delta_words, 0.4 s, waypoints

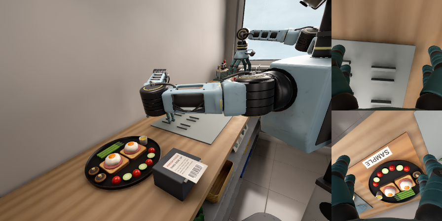R 463 199 1003, 0 100 0, -94 0 -35, 112, tips 19 -66 131, 19 66 131, -19 66 131, -19 -66 131. L -60 356 747, -9 99 -14, -83 0 55, 112, tips 18 72 128, 19 -72 128, -19 -72 128, -19 72 128. Base. Camera 418, -3 39 92, 100 8 0

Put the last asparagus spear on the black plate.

R right 0 tipaway 0 L right 67 away 65 tipnear 2 cw 28 tipleft 2t500500500i500499499m500500500r500500500 B500500500
